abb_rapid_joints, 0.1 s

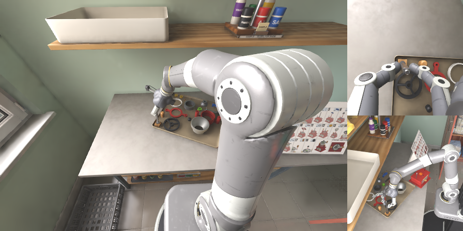R joints -14 9 3 112 10 50 13, 554 233 977, 22 35 -91, 91 -41 6, 17, tips 0 -21 176, 30 124 157, 0 19 178, -30 125 157. Torso joints 635. Base. Camera 20 154 1504, 68 -3 -73, -4 -100 0
MoveAbsJ [-14.3,8.7,3.4,112.3,9.7,49.5,13.2], vmax, fine, tool0;
g_MoveTo 17.0;
Set_thumb [0.0,-21.1,175.9];
Set_index [30.3,124.4,157.1];
Set_middle [0.0,19.2,178.2];
Set_ring [-30.3,125.1,156.5];
Set_torso [635.0];
Set_base [0.0,0.0,0.0];

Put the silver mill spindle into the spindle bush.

g_MoveTo 7.4;
Set_thumb [0.0,-16.5,175.9];
Set_index [30.3,125.0,157.3];
Set_middle [0.0,14.6,178.2];
